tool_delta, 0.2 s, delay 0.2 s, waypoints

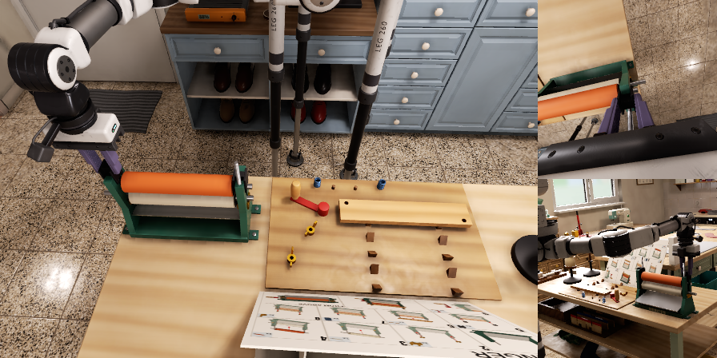R -328 506 414, 0 100 0, -100 0 6, 24. Base. Camera 707, -2 80 60, 100 2 0

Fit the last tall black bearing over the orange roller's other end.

R501500510501499500492 B500501500
